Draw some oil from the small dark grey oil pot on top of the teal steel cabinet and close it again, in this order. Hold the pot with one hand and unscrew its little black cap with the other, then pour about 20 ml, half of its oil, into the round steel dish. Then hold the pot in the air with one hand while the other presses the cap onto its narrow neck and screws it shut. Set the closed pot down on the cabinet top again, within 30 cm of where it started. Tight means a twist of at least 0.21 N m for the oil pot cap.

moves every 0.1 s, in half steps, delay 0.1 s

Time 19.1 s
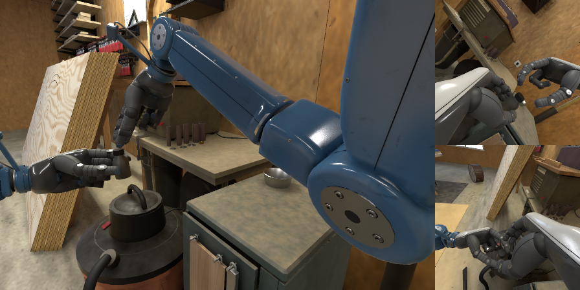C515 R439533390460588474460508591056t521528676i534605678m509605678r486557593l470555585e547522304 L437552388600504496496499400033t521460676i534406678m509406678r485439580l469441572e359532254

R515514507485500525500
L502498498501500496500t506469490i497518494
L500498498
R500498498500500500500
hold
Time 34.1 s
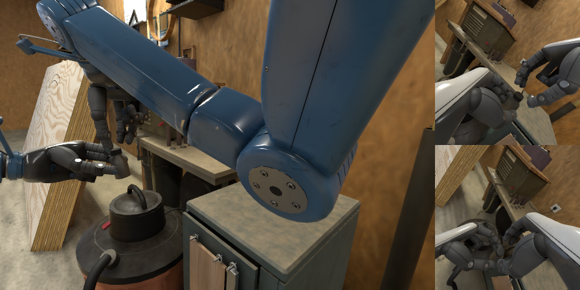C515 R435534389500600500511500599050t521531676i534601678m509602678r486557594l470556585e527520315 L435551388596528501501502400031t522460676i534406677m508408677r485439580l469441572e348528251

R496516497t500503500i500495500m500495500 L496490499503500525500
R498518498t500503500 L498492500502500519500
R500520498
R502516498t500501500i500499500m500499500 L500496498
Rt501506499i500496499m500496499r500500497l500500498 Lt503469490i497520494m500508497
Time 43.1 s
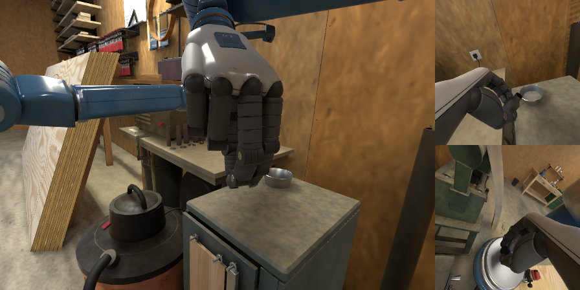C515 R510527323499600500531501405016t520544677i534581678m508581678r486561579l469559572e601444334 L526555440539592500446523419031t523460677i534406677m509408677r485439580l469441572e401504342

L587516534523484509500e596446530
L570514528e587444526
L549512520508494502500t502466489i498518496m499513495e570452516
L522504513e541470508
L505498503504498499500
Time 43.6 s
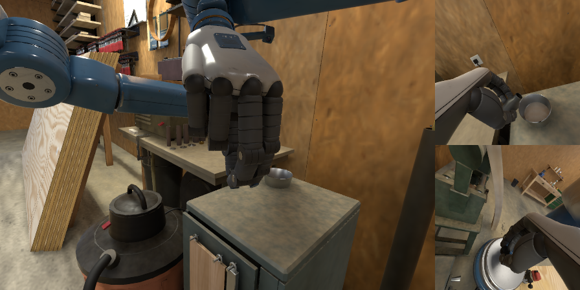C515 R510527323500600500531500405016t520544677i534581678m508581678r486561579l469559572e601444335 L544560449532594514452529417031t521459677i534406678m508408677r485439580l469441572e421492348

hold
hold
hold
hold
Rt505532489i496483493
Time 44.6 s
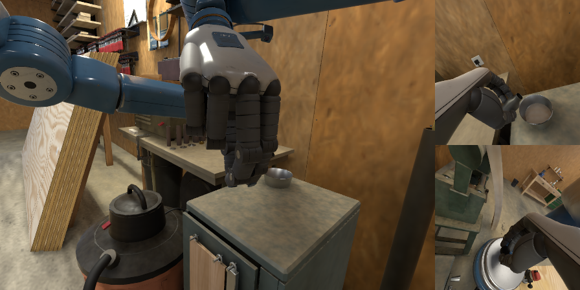C515 R510527323500600500531500405016t522544677i534581678m508581677r486561579l469559572e600444335 L544560450533593516452531418031t521459677i534406679m508408677r485439580l469441572e422492348

hold
hold
hold
hold
hold
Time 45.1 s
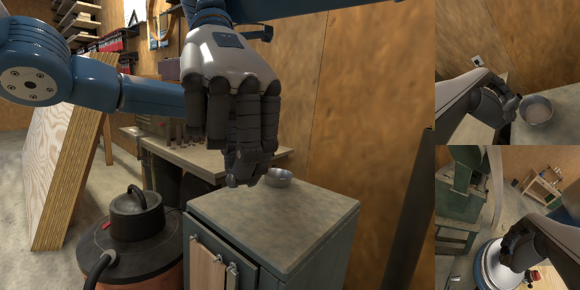C515 R510527323500600500531500405017t521544677i533582678m508581678r485561579l469559572e600444335 L544560450533593516452531418031t521459677i534406679m508408677r485439580l469441572e422492348

hold
hold
hold
L501498494505500505500e511488506
L504498493512502513500e513484509
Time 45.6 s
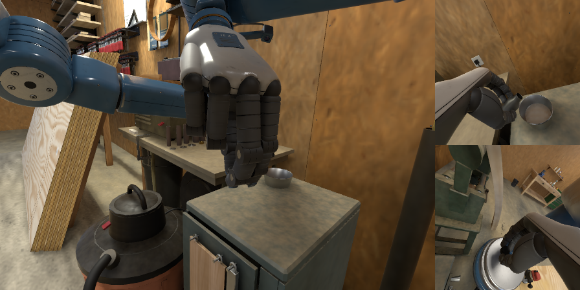C515 R510527323500600500531500405017t521544677i533582678m508581678r485561579l469559572e600444335 L544560450533593516452531418031t521459677i534406679m508408677r485439580l469441572e422492348

L504498491515502517500e516480509
L504498491515502517500e516478511
L504498491515502517500e518476512
L504500491515502517500e520476512
L504498493515500517500e524472511
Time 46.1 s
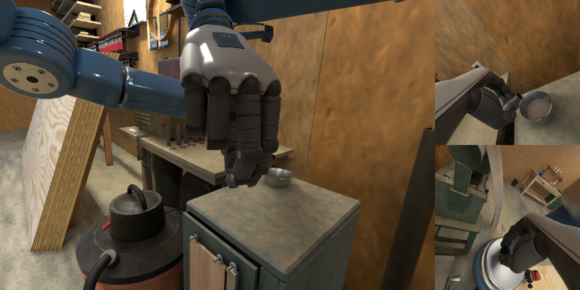C515 R510527323500600500531500405017t521544677i533582678m508581678r485561579l469559572e600444335 L545561448520594528446534423031t521459677i534406679m508408677r485439580l469441572e423488351

L503496495515500517500e526472511
L501498496515500517500
L501498496515500517500
L502500492515500517500
L502498492513500517500
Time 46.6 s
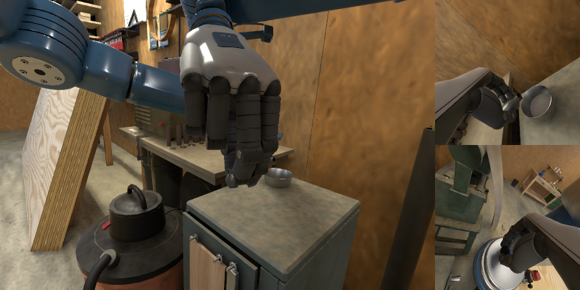C515 R510527323500600500531500405017t521544677i533582678m508581678r485561579l469559572e600445335 L545562448506591540441536427031t521459677i534406679m508408677r485439580l469441572e427484352

L501500494511500515500
L501498496508500510500
L501496496505502505500
Rt501523493
hold
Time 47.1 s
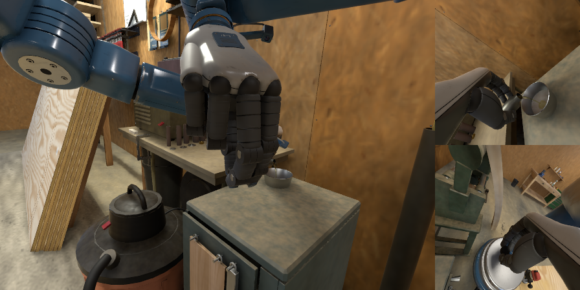C515 R510527323500600500531500405017t521544677i533582678m508581678r485561579l469559572e600445335 L545562448498588547438535430031t521459677i534406679m508408677r485439580l469441572e431484351

hold
hold
hold
hold
hold
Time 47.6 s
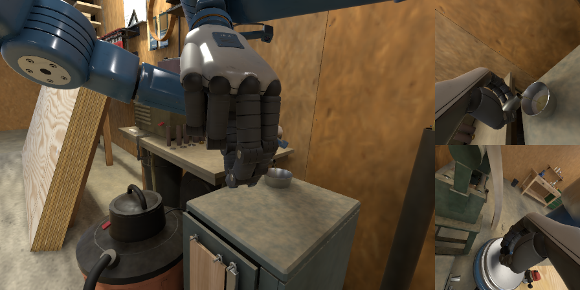C515 R510527323500600500531500405017t521544677i533582678m508581678r485561579l469559572e600445335 L545562448498588547438535430031t521459677i534406679m508408677r485439580l469441572e431484351

hold
hold
hold
hold
hold
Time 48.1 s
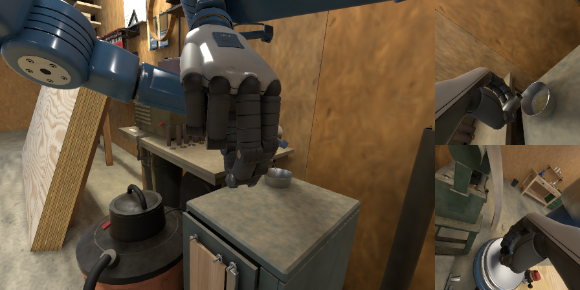C515 R510527323500600500531500405017t521544677i533582678m508581678r485561579l469559572e600445335 L545562448498588547438535430031t521459677i534406679m508408677r485439580l469441572e431484351

hold
hold
hold
hold
hold
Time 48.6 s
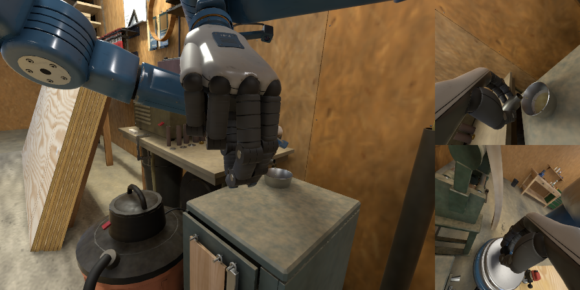C515 R510527323500600500531500405017t521544677i533582678m508581678r485561579l469559572e600445335 L545562448498588547438535430031t521459677i534406679m508408677r485439580l469441572e431484351

hold
hold
hold
L498496498502498502500
hold
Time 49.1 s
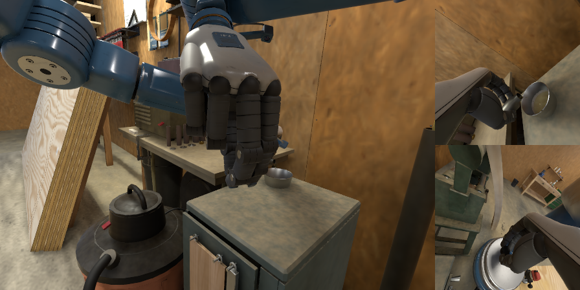C515 R510527323500600500531500405017t521544677i533582678m508581678r485561579l469559572e600445335 L545562448498588547438535430031t521459677i534406679m508408677r485439580l469441572e431484351

L499496496
L497496495502500500500
hold
hold
L498498500
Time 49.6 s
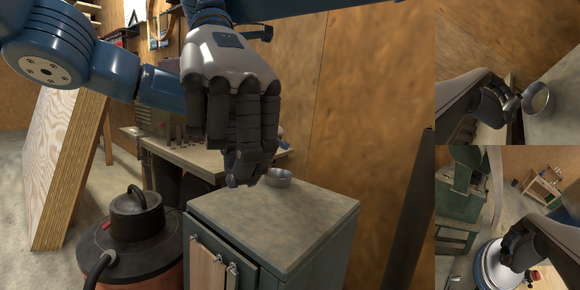C515 R510527323500600500531500405017t521544677i533582678m508581678r485561579l469559572e600445335 L545562448496588548438536430031t521459677i534406679m508408677r485439580l469441572e432484350

hold
L498496498
hold
hold
hold
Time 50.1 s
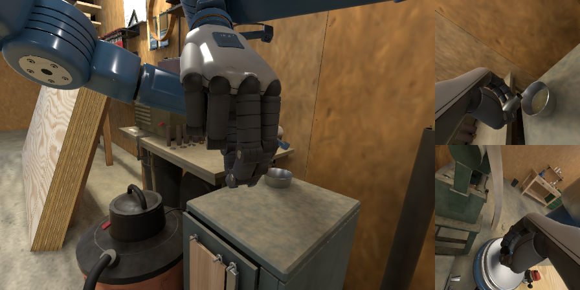C515 R510527323500600500531500405017t521544677i533582678m508581678r485561579l469559572e600445335 L545562448496588548438536430031t521459677i534406679m508408678r485439580l469441572e432484350

hold
hold
hold
hold
L498496498502500502500
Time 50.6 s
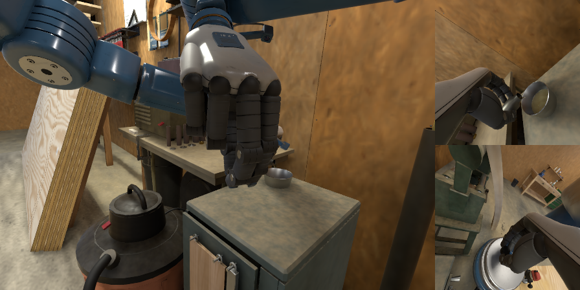C515 R510527323500600500531500405017t521544677i533582678m508581678r485561579l469559572e600445335 L545562448496588548438535430031t521459677i534406679m508408677r485439580l469441572e432484350

L498494498504500503500
hold
hold
hold
Rm500489494
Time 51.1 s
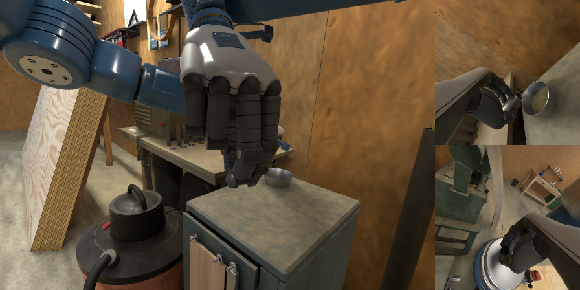C515 R510527323500600500531500405017t521544677i533582678m508581678r485561579l469559572e600445335 L545562448495587549437536431031t521459677i534406679m508408677r485439580l469441572e432484350

hold
hold
hold
hold
hold
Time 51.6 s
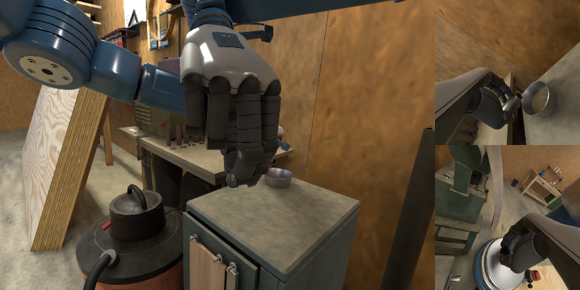C515 R510527323500600500531500405017t521543677i533582678m509581677r485561579l469559572e600445335 L545562448495587549437536431031t521459677i534406679m508408677r485439580l469441572e432484350

hold
Rt502525493i497486495m499488495
Rt503525492
Rt503526492
Ri497485494m500488494
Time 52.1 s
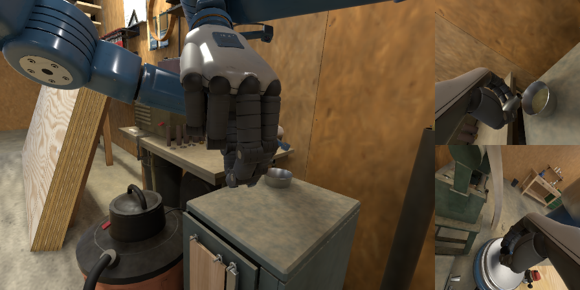C515 R510527323500600500531500405017t521543677i533582678m509581678r485561579l469559572e600445335 L545562448495587549437536431031t521459677i534406679m508408677r485439580l469441572e432484350

hold
hold
hold
Rt503528491
hold
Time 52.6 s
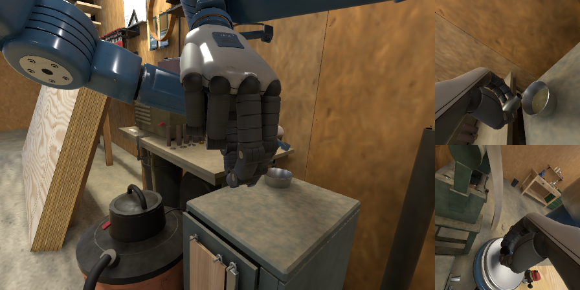C515 R510527323500600500531500405017t521543677i533581678m510581678r485561579l469559572e600445335 L545562448495587549437536431031t521459677i534406679m508408677r485439580l469441572e432484350

Rt503529490m499487494 L496496497495500495500
Ri497484494 L494494501485500485500e490494508
Rt503530490 L491494504477500475500
L489492506474500468500
Rt504531489i497483493m498486493 L493490503474500466500e470494516
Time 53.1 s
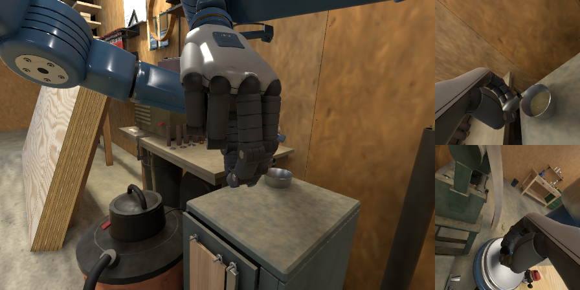C515 R510527323500600500531500405017t521543677i533582678m510581678r485561579l469559572e600444335 L545562448505592539441535427031t521459677i534406679m508408678r485439580l469441572e429484352

Rt504532489 L493488503474498468500e473480523
Rm499485493 L493488503474500468500e479478522
L493488503472500468500e481486514
L477484493475502472500i497519494m500514494e460494516
R496496497 L445474479483504484500e414500521
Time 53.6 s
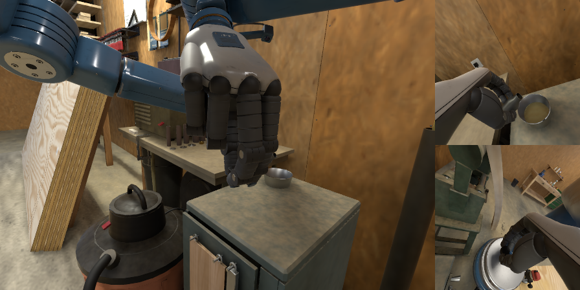C515 R510527323500600500531500405017t521544677i533581678m510581678r485561579l469559572e600444335 L546560448531594517451531419031t521459677i534406679m508408678r485439580l469441572e420482356

R495492497 L413468466487508491500e377500522
R493490496 L401470457484514491500e370480529
R495490497 L410478461480518488500e389454535
R496494499 L432488472480516490500
R495496503 L453494478481514492500
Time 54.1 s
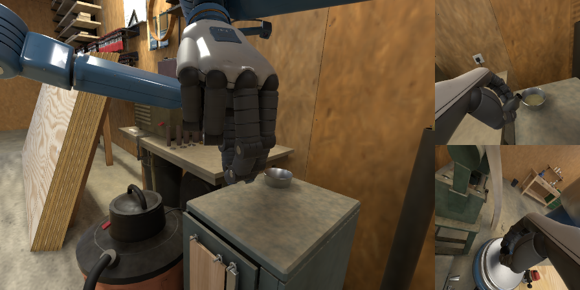C515 R509525323500600500531500405017t521544677i533581678m510581678r485561579l469559572e600444336 L528554440540592505447527419031t521460677i534406678m509408677r485439580l469441572e392481361

R495498503 L461494480483512492500
R494496501 L459492481483512492500
R487494503 L457492481483512492500e473450521
R480494510 L458492483485510493500e474480507
R474496517 L459496479485510493500e472518488
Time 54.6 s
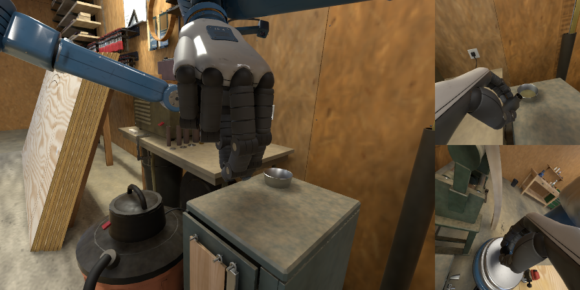C515 R507525325500600500531500405017t521544677i533581678m510581678r485561579l469559572e599444337 L517554434546587486440519422031t521460677i534406678m509408677r485439580l469441572e381468367

R471496521 L463494480485512493500e475544474
R471496521 L463496480485512493500e478558467
R467498524 L462496478485512493500e482560466
R449498539 L450498474480514490500e482564460
R430496555 L437498469476518487500e484562458
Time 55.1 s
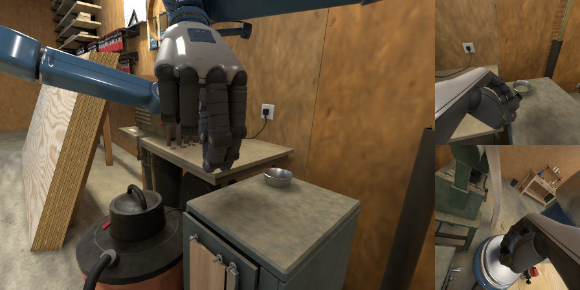C515 R501524330500600499531499405017t521544677i533581678m510581678r485561579l469559572e593445343 L509553430549583473435515425031t521460677i534406678m509408677r485439580l469441572e373476362

R417496565 L429500467475520485500e489552465
R415498566 L433498468475520485500e495536474
R417498567t505533488 L437500467476520487500e501524484
R417500567 L442500466478518489500
R419500565 L439500467480518490500
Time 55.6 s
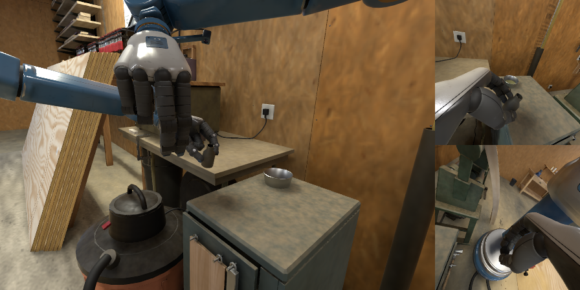C515 R479524347500600499531499405017t521544677i533582678m510581678r485561579l469559572e573446356 L492552420552568448424508435031t521460677i534406678m509408677r485439580l469441572e367486354

R417500565 L439500467480516490500
R419500567e412500533 L437500467479516492500
R417502567e410498531 L436500464479516492500t505465489
R419504565e409498526 L432500462481516492500
R419502565e408500522 L428502461483516492500
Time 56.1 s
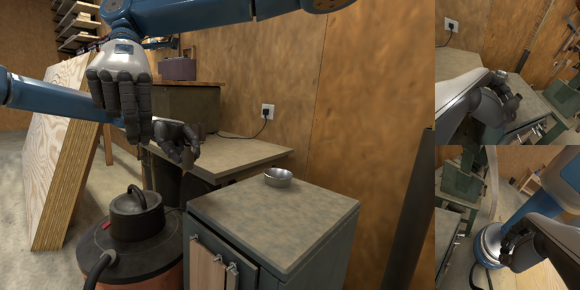C515 R461525363501600498531498405017t522544677i533582678m510581678r485561579l469559572e551447365 L478552413550556433418506443031t521460677i534406678m509408677r485439580l469441572e363490351

R421502566e402500519 L423500458485516493500
R421504566t502532488e403502513 L417500455485516495500
R429506559e406504510 L412500451487514495500
R437508550e417500506 L408498453488512498500
R451508539 L404500450492512498500
